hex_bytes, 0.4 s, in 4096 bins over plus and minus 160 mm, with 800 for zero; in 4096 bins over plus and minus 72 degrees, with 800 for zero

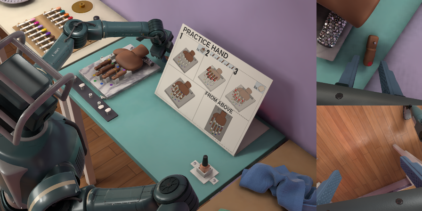R -110 1094 305, 0 100 0, -41 0 91, 110. L -2 1226 1488, 19 91 36, 46 -40 79, 37. Base. Camera 2045, -2 72 70, 100 3 0

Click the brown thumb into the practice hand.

8008008008008008000007F47FF8F3806801803CB8800800800
